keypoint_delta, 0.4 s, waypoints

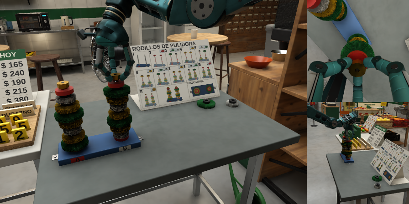R -119 205 632, 0 100 0, 67 0 74, 25, tips 0 -21 152, 18 10 151, -18 10 152. Base. Camera 452, -1 42 91, 100 2 0

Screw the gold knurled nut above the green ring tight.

R500498499500500532499500468t500521488i475486484m527484482 B500500500
